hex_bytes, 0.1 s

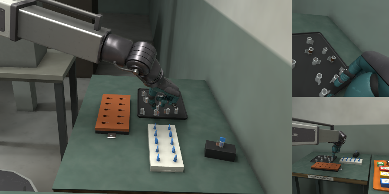R 74 445 794, -9 98 16, 86 0 51, 0, tips 22 32 123, 21 64 123, 6 29 74, -8 26 66, -19 29 67. Base. Camera 495, 3 46 89, 100 -7 0

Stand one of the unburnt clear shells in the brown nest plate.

83080286F800800800FFF800800800800800800800800800800800800800800800800800800
